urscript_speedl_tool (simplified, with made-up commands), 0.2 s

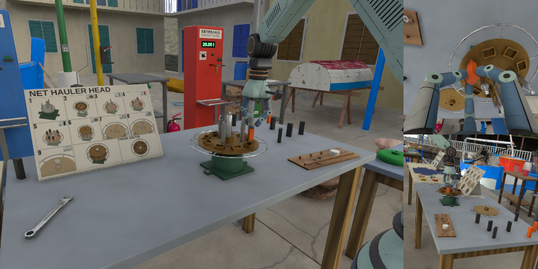R 179 235 849, -2 100 0, -100 -2 -9, 22, tips 0 -15 143, 20 8 145, -20 7 145. Base. Camera 403, 1 31 95, 100 -2 0

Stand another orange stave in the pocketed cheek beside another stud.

speedl(in_tool([0.000, 0.000, -0.015, 0.00, 0.00, 0.00]), a=5)
rq_move(215)
set_thumb([0.000, 0.000, 0.000])
set_index([0.000, 0.000, 0.000])
set_middle([0.000, 0.000, 0.000])
set_base([0.000, 0.000, 0.00])
